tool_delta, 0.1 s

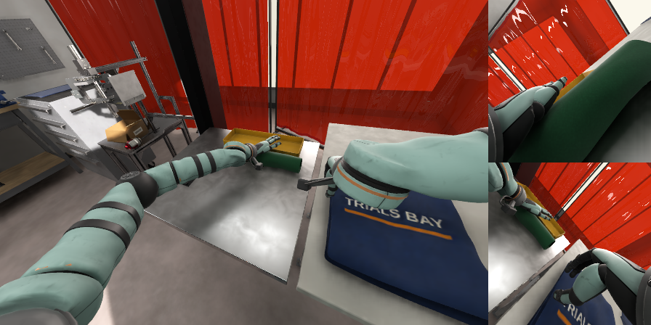R 172 319 264, 4 99 13, 33 -13 94, 35, tips 13 16 104, 18 63 105, 3 63 105. L 64 434 537, 42 87 25, -52 46 -72, 25, tips 47 -87 63, 23 -121 81, 4 -129 86. Base. Camera 438, -7 65 76, 99 11 0

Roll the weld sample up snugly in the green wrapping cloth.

R500500500500500500499t500500500i500501500m500501500 L503495484498498499499t500500500i500499500m500500500 B500500500
